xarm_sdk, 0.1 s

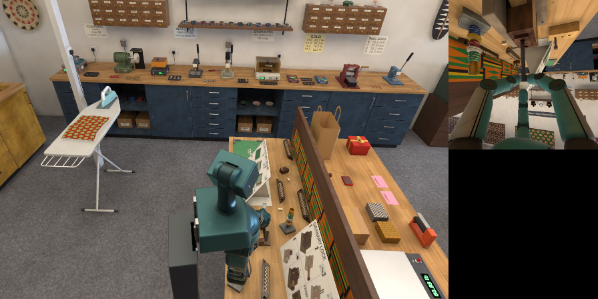R 324 422 207, 36 77 -53, -65 61 45, 20, tips 0 -14 153, 13 8 153, -22 13 152. Base. Camera -84 -586 1411, 14 80 -59, 99 -15 3
arm.set_servo_cartesian([323.8, 422.2, 206.7, 139.9, 46.0, -164.6])
arm.set_gripper_position(113)
arm.move_thumb(0.0, -13.9, 152.6)
arm.move_index(13.4, 7.7, 153.1)
arm.move_middle(-21.7, 12.5, 152.5)
base.move(0.0, 0.0, 0.0)

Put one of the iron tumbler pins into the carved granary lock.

arm.set_servo_cartesian([323.8, 422.3, 204.3, 139.9, 46.0, -164.6])
arm.set_gripper_position(29)
arm.move_thumb(0.0, -6.4, 149.1)
arm.move_index(3.6, 1.9, 147.8)
arm.move_middle(-21.9, 12.7, 152.6)
